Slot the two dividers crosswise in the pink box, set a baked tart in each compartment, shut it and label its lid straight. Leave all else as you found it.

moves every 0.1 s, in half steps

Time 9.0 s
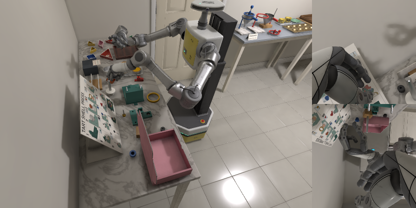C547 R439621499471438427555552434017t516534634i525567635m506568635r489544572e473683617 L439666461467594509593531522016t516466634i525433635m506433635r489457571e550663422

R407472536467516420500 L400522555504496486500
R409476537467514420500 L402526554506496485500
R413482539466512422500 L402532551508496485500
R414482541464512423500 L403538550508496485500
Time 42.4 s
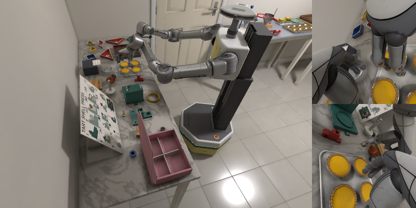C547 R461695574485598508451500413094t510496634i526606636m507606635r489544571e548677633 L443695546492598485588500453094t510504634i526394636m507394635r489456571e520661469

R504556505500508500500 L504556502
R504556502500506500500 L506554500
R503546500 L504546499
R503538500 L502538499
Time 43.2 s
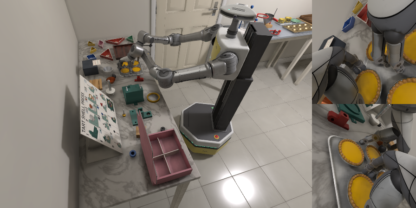C547 R461711574485598509447500415094t510496634i526606636m507606635r489544571e553686633 L444711546492598484588500453094t510504634i526394636m507394635r489456571e521669469

L503498500
Rt500503500i500499500m500499500 Li500501500m500502500
Rt501506500i500496500m500495500 Lt500497500i500504500m500505500
Li500504500
Rt501506500i500496500m500495500 Li500504500m500505500
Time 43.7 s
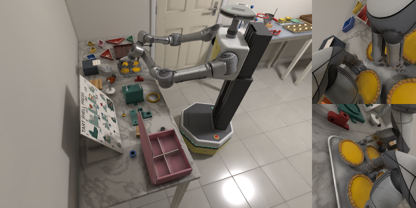C547 R461711574485598509447500415085t511501634i526603636m507602635r489544571e553686633 L444711546492598484588500453088t510502634i526397636m506398635r489456571e521670469

Rt501506500i500496500m500495500 Lt500498499i500504500m500505500
R502498499t501506501i500496500m500495500 Lt500498500i500504500m500505500
Rt501506501i500496500m500495500 Lt500497500i500504500m500505500
Rt500501500i500496500m500500499 Lt501496500i500504500m500505500
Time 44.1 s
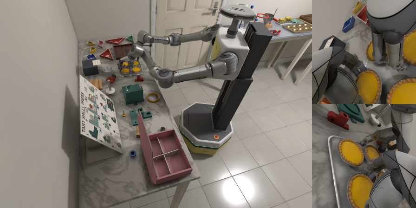C547 R461711574485598509447500415075t511507634i526598636m507598636r489544571e553686633 L444711546492598484588500453080t510500634i526402636m506404635r489456571e521670469

Rt500498500i500496500 Li500504500m500505500
Ri500496500 Li500504500m500505500
Rt500502500i500501500m500498501 Lt500501500i500504500m501500500
Rt500505500i499500500m500497501r500500497 Li500504500
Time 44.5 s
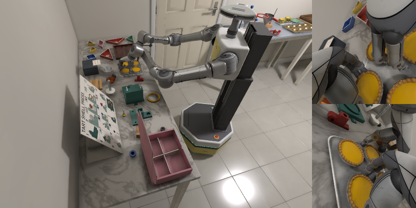C547 R461711574485598509447500415075t511505634i526595636m507598635r489544571e553686633 L444711546492598484588500453074t511498634i526407636m507407635r489456571e521670469

Lt500501500i500504500m500499500
Rt500504500i500499500r500500497 Li500504500
Rt500504500i500498500m500497500r500500497 Lt500498500i500500499m500501500
Rt500504500r500501497 Lt500495501i500501500m500502500r500500498
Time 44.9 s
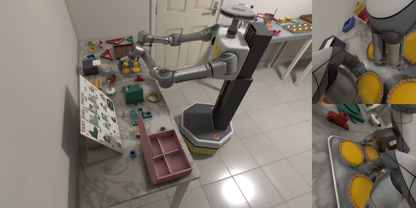C547 R461711574485598509447500415073t511507634i525596636m507597636r489544567e553686633 L444711546492598484588500453074t511499634i526409635m507407635r489456571e521670469

Rt500504500 Lr500500497
Rt500504500 Lt500495500i500502500m500503499r500500497
Lt500496500i500503500r500500497
Lt500497500m500502500r500499497
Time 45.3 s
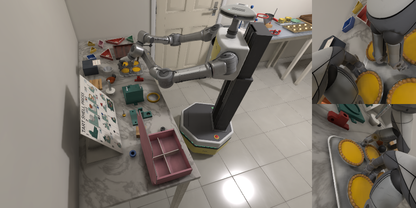C547 R461711574485598509447500415072t512508634i525595636m507596636r489545566e553686633 L444711546492598484588500453071t511497634i526410635m507408635r489456568e521670469

Lt500497500
R502494499t499504500i500498500m500497499 L502494499t500496500m500502500
R502478499t499504500 L502474499
R503458500t499504500 L502448499
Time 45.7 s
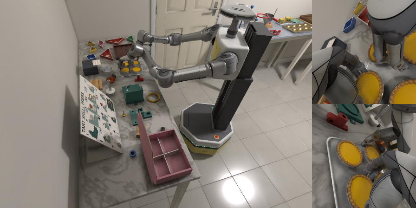C547 R461709574485598509447500415071t512508634i525595636m507596635r489545566e552685633 L443708546492598484588500453070t511496634i526410635m507409635r489455566e521669469

R503436500t499504500 L504420499t500496500i499503500m500502500e490454503
R504420499t499505500m500497500 L507404496500504500500e490446498
R512406498500506500500t499504500 L520406486500516500500e494450477
R520402499502514499500t499504500i500498500 L533420477500530500500t499496500i500504500m500502500
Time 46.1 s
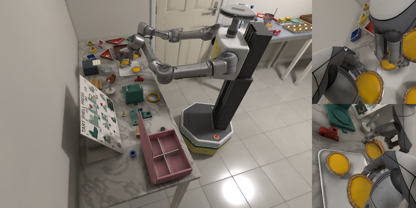C547 R462692575485598509444500417070t512508634i525594636m507595635r489545566e549678634 L446690544490598485584500446069t511495634i525410635m507410635r489455566e519659466

R530402498502522499500t499504500 L541432471500536500500t499496500
R534402497500528500500t499504500 L541438471502538499500t499496500m500502500
R538404499500530500500t498504500 L541442471500538497500t499496500
R540406501500528500500t498505500 L541444471499540498500t499496500
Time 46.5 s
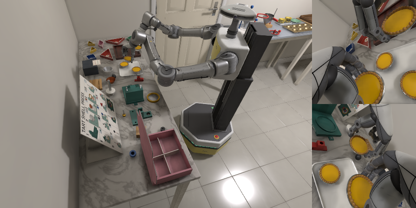C547 R469672575487598512429500430070t512508634i526594635m507595635r489545566e548669636 L454678539486598488566500425067t511495634i526411635m507412635r489455566e521653454

R536414499500526500500t498505500 L541444471499540498500t499496500
R533424499500524497500t498504500 L541442471502540499500t499496500
R526440499500518497500t498504500m500497500 L541442471502538499500t499496500
R518458500500512500500t498504500 L541444471500538497500t499495500i500504500m500502500
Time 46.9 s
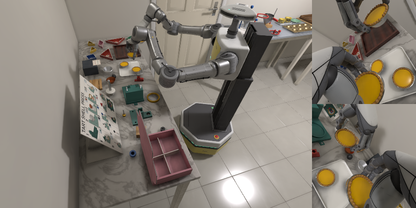C547 R475658575490599514419500441069t512509634i525594635m507595635r489545566e546661636 L462666533483598493542500409066t511495634i526412635m507412635r489455566e523647444

R510478499500506500500t498504500 L539448475500536497500t499495500
R504490502t498504499 L535452476500534497500t499495500
Rt498504499 L529462481499526498500t499495500i499504500
Rt498504500 L520472486500518500500t499495500m500502500
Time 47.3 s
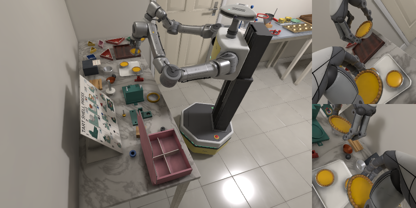C547 R476656575491599514418500443069t512509634i525594635m507595635r489545566e545659636 L469657528482598496522500402063t511493634i526414636m507414635r489455566e525643439

Rt498504500i501499500 L512484493502510499500t499495500
Rt498505500i501498500m500497500 Lt498495500i500503500
Rt498505500 Lt498495500i500504500m500502500
Rt498505500i500498500 Lt498495500
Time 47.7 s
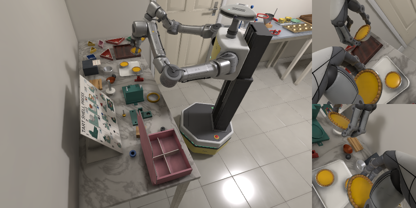C547 R476656575491599514418500443068t512510634i526593635m507594635r489545566e545659636 L469656528483598497519501402061t512492634i526415636m507415635r489455566e525642439

Rt498505500 Lt498495500
Rt498504500 Lt498495500i500502500 B499505507
Rt498504500m500497500 Lt498495500 B496513518
Rt498504500 L503498495500500500500t498495500 B493523532
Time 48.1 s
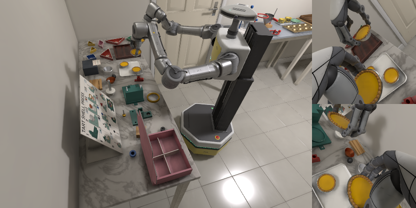C547 R475656567490599513420500440067t512509634i526592635m507594635r489545566e543659631 L470656520483598496522500403060t512492634i526415636m507415635r489455566e528642434

Rt498505500 Lt498495500 B491532544
Rt498505499 Lt498496500 B488540555
Rt498505499 Lt498496500 B486546564
Rt498504499 Lt498496500 B484551571
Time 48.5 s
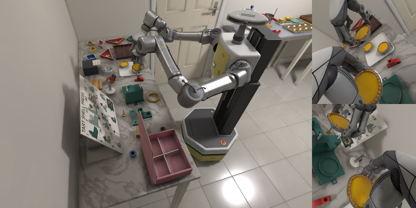C547 R475656518488599512431500427067t512510634i526592635m507594635r489545566e532659598 L478656471484599493539500408060t512491634i526415636m507415635r489455566e547642400

Rt498504500 Lt498496499 B483554576
Rt498504500 Lt498496499 B482555577
Rt498504500 Lt498496500 B482554577
Rt498504500 Lt498496500 B483553575
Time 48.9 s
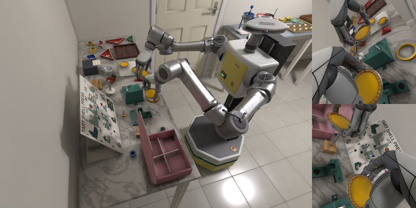C547 R488656456486599509450501414067t512510634i526592635m507594635r489545566e525659547 L501656411486599490558500419060t512491634i526415636m507415635r489455566e585642358

Rt498505500m501496500 Lt498496500 B484548568
Rt498505500 Lt498494500i500504500m500502500 B486543560
Rt498505500 Lt498494500 B489536551
Rt498504499i499498500 Lt498494500 B492528540
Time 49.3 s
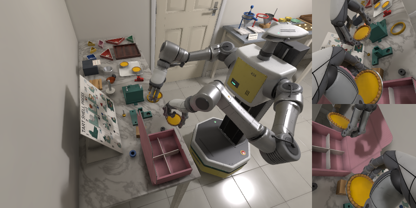C547 R506656413484598507465501406064t512511634i526592635m508591635r489545566e528659507 L528656371487599488571501430059t512491634i526416636m507416636r489455566e620642331

Rt498504500m499498500 Lt498494499 B495519528
Rt498504500i500496500 Lt498494499 B498510514
Rt498505500 Lt498495499
Rt498504499 Lt498495500
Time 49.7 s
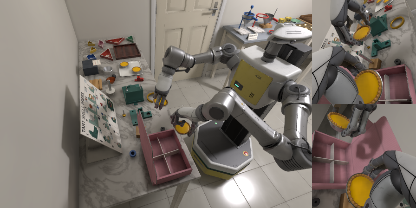C547 R511656404484599506468501405062t512512634i526591635m507591635r489545566e530659495 L534656363488599488574500432058t512491634i526416636m507416636r489455566e632642325

R503498503t498505499m500499499 Lt498495500
Rt498504499m500498499 Lt498495500
Rt498505500i499497500m500497500 Lt498495500
Rt498504500 Lt498495500
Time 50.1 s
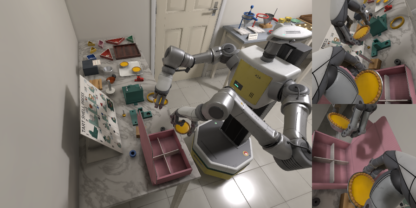C547 R511656404484599506468500405061t512513634i526590635m507590635r489545566e530659495 L534656363488599487574500432058t512491634i526417636m507416636r489455566e632642325

Rt498504500m500498500 Lt498495500
Rt498505500 Lt498495500
Rt498505500 Lt498495499
Rt498505500 Lt498495499
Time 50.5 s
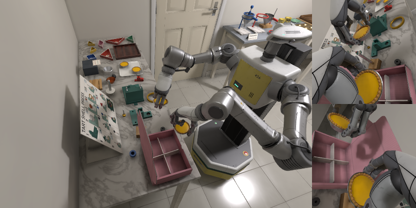C547 R511656404484599506468500405060t512513634i526589635m507589635r489545566e530659495 L534656363488599487574500432058t512491634i526417636m507416636r489455566e632642325

R504502499t498505499 L500502500t498495499
R511516488t498504499 L494516492t498495500
R518532475t498504499 L485532482t498495500
R525550461t498504500 L476548471t498495500
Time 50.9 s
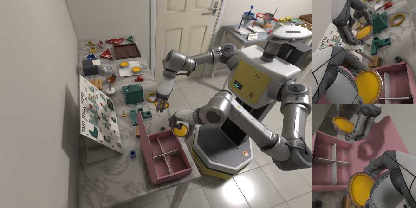C547 R513661401484599506468500405060t512513634i526589635m507589635r489545566e531661493 L531661360488599487574500432058t512491634i526417636m507416636r489455566e631644325

R533562452t498504500 L469562463t498495500
R537570448t498505500 L465570461t498495500
R539574444t498505500 L462574458t498495500
R541576443t498504500 L461576457t498495500
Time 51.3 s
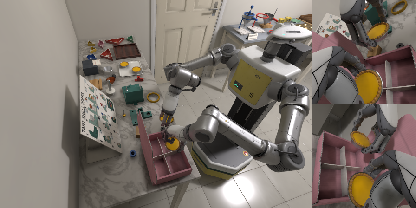C547 R520676389484599506468501405060t512513634i526589635m507589635r489545566e534669486 L523676351489599488574500432058t512490634i526417636m507416636r489455566e628651327

R539574444498502501500t498504499 L462574458t498495500
R536568449t498504499 L466568463498502501500t498495500
R531558456t498504499 L471556469t498495500
R526542468t498504500 L479542475t498495500
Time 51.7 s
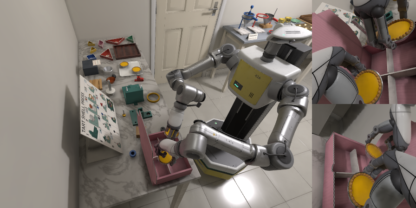C547 R527691378484598506467500405060t512513634i526589635m507589635r489545566e539678479 L516690343489599488573500432057t512490634i526417636m507416636r489455566e624657331

R517526480t498504500 L487528485t498495499
R509512492t498504500 L493512495t498495499
Rt498504500 Lt498495499
Rt498504500 Lt498495500
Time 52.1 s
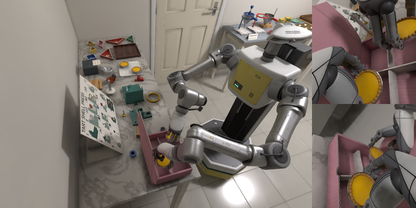C547 R529693376484598506467500405060t512513634i526589635m507589635r489545566e540680477 L514693342488599488573500432057t512490633i526417636m507416636r489455566e622659332

Rt498504499 L503496503t498495500
Rt498504499 Lt498495500
R501498502t498504499 Lt498495500
R492508499t498504500 L493508501t498496500
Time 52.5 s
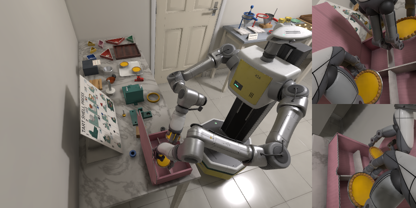C547 R529693376484598506467500405060t512513634i526589635m507589635r489545566e540680477 L514693342488598487573500432057t512490634i526417636m507416636r489455566e623659332

R479522497t498504500 L482522497t498495500
R478540495t498504500 L479538497t498495500
R486550499t498504500 L486548499t498495500
R496554501t498504500 L497552500498500501500t498495500
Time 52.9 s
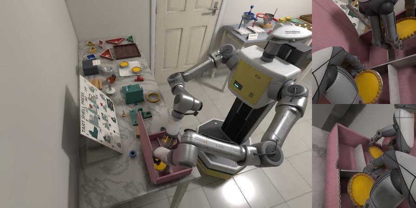C547 R524703375484598506467500405060t512513634i526589635m507589635r489545566e541683478 L510703340488599488573500432057t512490634i526417636m507416636r489455566e619662336

R501552502t498504500 L503550503t498495500e496524508
R504544502t498504499 L503542503t498495499e496518508
R501532502t498504499 L501532502t498495499
R501518502t498504499 L501518502t498496499
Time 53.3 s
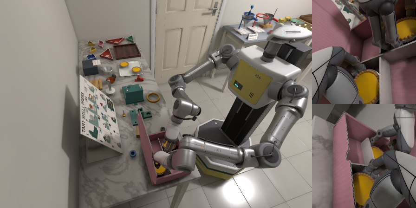C547 R525711375484598506467500405060t512513634i526589635m507589635r489545566e543688480 L510711341488598487573500431057t512490633i526417636m507416636r489455566e620666336

Rt498504500 L503506503t498496500
Rt498504500 Lt498495500
Rt498504500 Lt498495500
Rt498504500 Lt498495500
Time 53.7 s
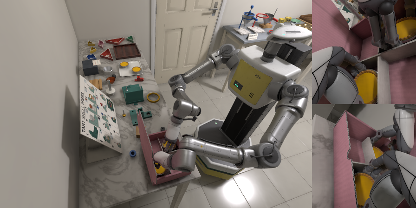C547 R525712375484598506467500405060t512513634i526589635m507589635r489545566e543689480 L510712341488598487573500432057t512490634i526417636m507416636r489455566e620667336

Rt499503500i500499500m500499500 Lt499497500i500501500
Rt500501500i500499500m500499500 Lt500499500m500501500
Rt500499500i500501500m500501500 Lt500501500i500499500m500499500
R501496502 L501494502
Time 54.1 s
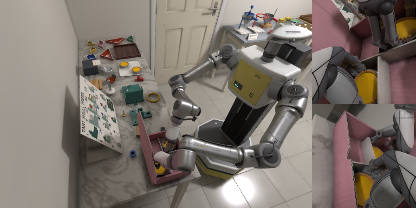C547 R525712375484598506467500405061t512512634i526590635m507590635r489545566e543689480 L510712341488598487573500432059t512492634i526416636m507416636r489455566e620667336

R501494502t500499500i500502500m500502500 Lt500501500i500499500m500498500
Rt500499500m500502500 L503494503t500501500i500499500m500498500
Rt499496500i500504500m500504500 L503494503t499504500i500496500m500496500
R501496504t499493500i500507500m500507500r500499502 Lt499506500i500490500m500490500r500501502
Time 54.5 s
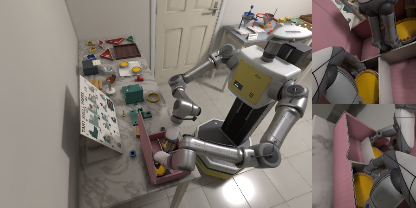C547 R525711375484598506467500405067t512510634i526593635m507593635r489545566e543689480 L510711341488598487573500432065t511494634i526413636m507413636r489455566e620667336

R500494503t499493500i500507500m500507500r500499504 Lt499508500i499487500m500488500r500501504
Rr500499504 L503496503t499505500m500490500r500501504
R501490502r500500503 L503490503t500501500r500500503
R503478503r500500502 L501476502t500498500r500500502
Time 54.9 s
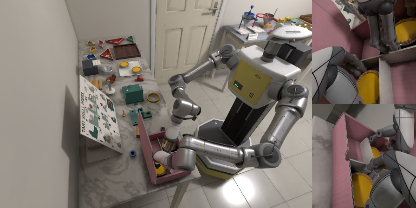C547 R525710375484598506467500405079t511504634i526599635m507599635r489543570e543688480 L510710341488598487573500432082t510500634i525402636m507401636r489456570e620666336

R503458503 L501456502
R501434502 L503430503t500498500
R500412506500498500500 L508412506500496500500
R491402518500494500500 L523410512500484500500
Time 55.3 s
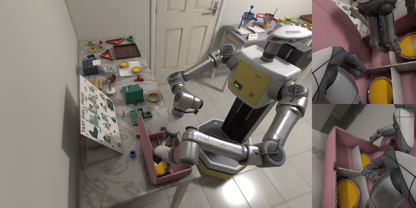C547 R524695375483598505469500405079t511504634i526599635m507599635r489543571e541682478 L511695341488598487575500433080t511498634i525401636m507401636r489456571e620660335

R480402532500488500500 L535418517500474500500t500499500
R471404543500482500500 L545430522500468500500e537474466
R469408547500480500500 L546438524502466499500
R469410550500480500500 L548442523502464499500
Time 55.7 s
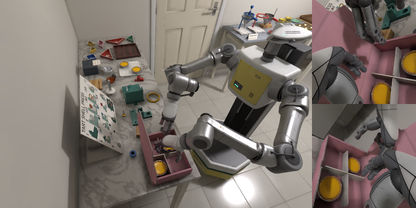C547 R518676384483598503481500402079t511504634i526599635m507599635r489543571e535670482 L521681345491598484588500453079t511497634i525401636m507401636r489456571e629655327

R467412548500480500500 L548442523500464500500
R469416544500482500500 L549440524500464500500
R474426540502484499500 L549440524502464499500
R480444532502488499500 L549440521502464499500
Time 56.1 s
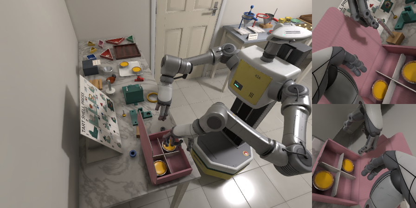C547 R512659393482598501494500400079t511504634i526599635m507599635r489543571e531659488 L531669349495598483598501478079t511497634i525401636m507401636r489456571e635650323

R488462520500492500500 L546442521500466497500
R495480509 L544446521500468497500
R498494504 L539452519500472497500
L530464514500478500500
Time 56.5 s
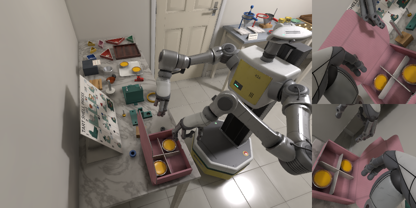C547 R510656394482598501496500400079t511504634i526599635m507599635r489543571e531656489 L540658353500598482600500500079t511497634i525401636m507401636r489456571e637643322

L520474512500486500500
L511488507
L504494502500498497500
hold
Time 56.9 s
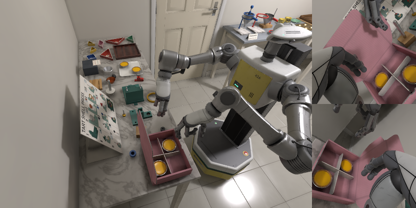C547 R510656394482598501496500400079t511504634i526599635m507599635r489543571e531656489 L542656354501598483600500505079t511497634i525401636m507401636r489456571e637641322

L501498502500500500500
B500499499
B502494491
B504484479
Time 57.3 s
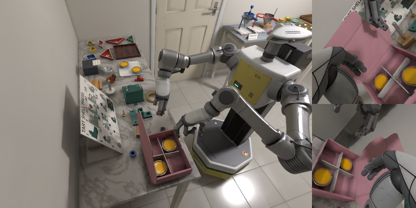C547 R509656397482598501494500400079t511504634i526599635m507599635r489543571e530656491 L539656356500599483600500503079t511497634i525401636m507401636r489456571e635641323

B505474465
B507464454
B508456443
B509450434
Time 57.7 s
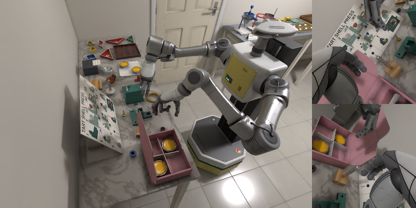C547 R489656436483598504480500402079t511504634i526599635m507599635r489543571e525656521 L513656391498599483599500489079t511497634i525401636m507401636r489456571e607641341

B509446428
B510443424
B510442422
B510443423
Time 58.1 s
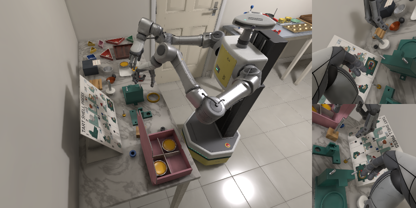C547 R472656497484598507459500409079t511504634i526599635m507599635r489543571e526656571 L485656448495598484594500467079t511497634i525401636m507401636r489456571e566641377

B509445428
B509450434
R506496498 B508457443
B507465453
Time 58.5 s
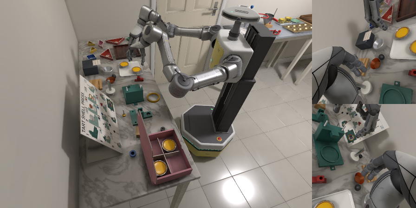C547 R468656550486598510443500418079t511504634i526599635m507599635r489543571e535656615 L472656500492598484587500450079t511497634i525401636m507401636r489456571e537641417

B505474465
B503484478
B501494491
hold
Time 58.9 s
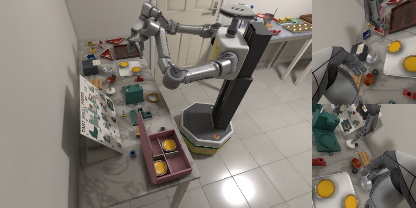C547 R469656566486598510438500421079t511504634i526599635m507599635r489543571e541656630 L470656515491598485584500445079t511497634i525401636m507401636r489456571e529641433

hold
hold
hold
hold
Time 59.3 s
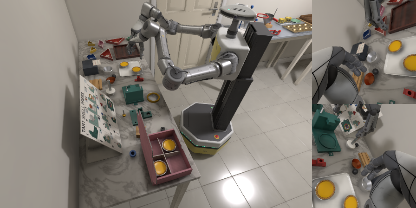C547 R469656565486598511438500421079t511504634i526599635m507599635r489543571e541656630 L470656514491598485584500446079t511497634i525401636m507401636r489456571e529641432

hold
hold
R490512501t500497500i500502500m500502500 L500512513t500502500i500497500m500498500
R476528502t499494500i500506500m500506500 L497528531t499506500i500494500m500494500
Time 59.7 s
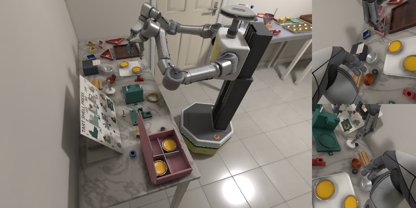C547 R467658565486598511438500421081t511502634i526600635m507600635r489543571e541657629 L470658515491598485584500446081t511498634i525400636m507400636r489456571e528642433

R460546505t499493500i500507500m500507500 L494548549t499507500i500493500m500493500
R448558507 L492558559
R441566505 L491566567
R437570503 L491570573
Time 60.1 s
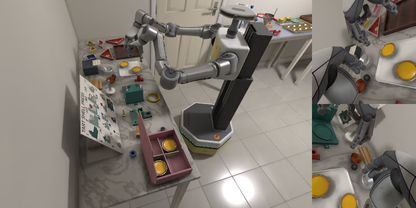C547 R456671565487599511438501421094t510496634i526606635m507606635r489543571e540661626 L468671528491598485584499446094t510504634i525394636m507394636r489456571e525648442

R436570504 L492572575
R436572504 L491572573
R441566505 L493566566
R449556504500498503500 L495558559
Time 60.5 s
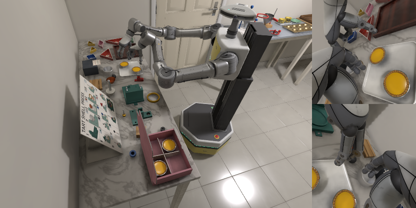C547 R442686567487599511439501421094t510496634i526606635m507606635r489543571e538664618 L466686543491598485584499446094t510504634i525394636m507394636r489456571e522657454

R462542501 L494544546
R474528501 L497530531
R487514500 L500514516
hold
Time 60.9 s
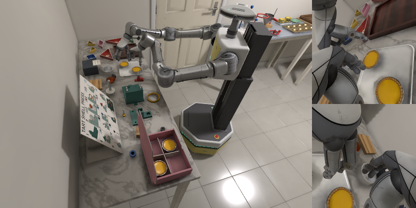C547 R437692567486599511439500421094t510496634i526606635m507606635r489543571e536664613 L464691549491598485584500446094t510504634i525394636m507394636r489456571e521661461

L503498500
hold
R504500502 L504502502
R508516509 L508518509500498500500
